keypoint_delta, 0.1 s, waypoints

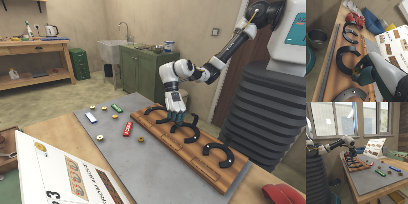R 122 391 511, 0 100 0, 28 0 -96, 9, tips 15 29 125, 16 63 126, 7 45 70, -10 41 61, -21 41 55. Base. Camera 447, 2 50 87, 100 -5 0

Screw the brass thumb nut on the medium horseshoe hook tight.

R501499500498500506501500494t502496500i499504500m500500499r500500498l500500500 B500500500
